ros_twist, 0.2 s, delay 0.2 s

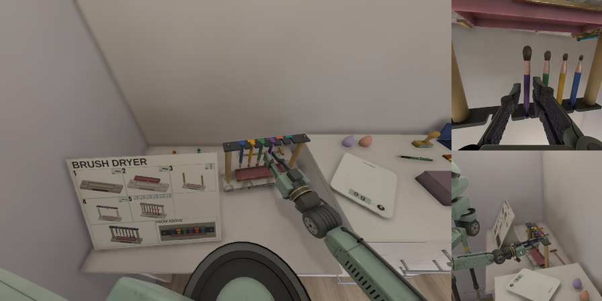R 650 -34 148, 81 59 0, -59 81 0, 22. Base. Camera 234 23 564, 68 20 -71, 28 -96 0

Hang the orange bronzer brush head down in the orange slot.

twist: {linear: {x: -0.024, y: -0.094, z: 0.184}, angular: {x: -0.79, y: -0.95, z: -0.01}}
gripper: {position: 0.022}
cmd_vel: {linear: {x: 0.000, y: 0.000}, angular: {z: 0.00}}
